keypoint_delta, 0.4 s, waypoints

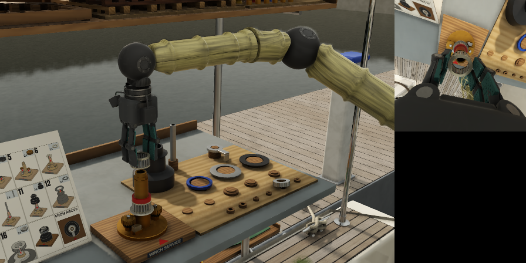R -136 448 1058, 0 100 0, 75 0 66, 48. Camera 684, 0 34 94, 100 -1 0

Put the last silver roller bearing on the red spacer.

R500533502503500503496501496
